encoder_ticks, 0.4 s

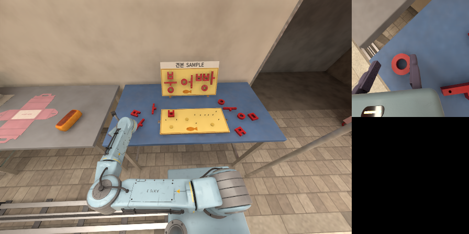R joints -94 90 -80 97 -21 -71 -57, 475 544 862, 43 62 -66, 82 -57 0, 65. Torso joints 540. Camera 15 180 1521, 62 -3 -78, -6 -100 0
981,3073,1138,3156,1810,1242,1400,65,540

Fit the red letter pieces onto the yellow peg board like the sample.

983,3093,1154,3154,1835,1250,1383,65,540
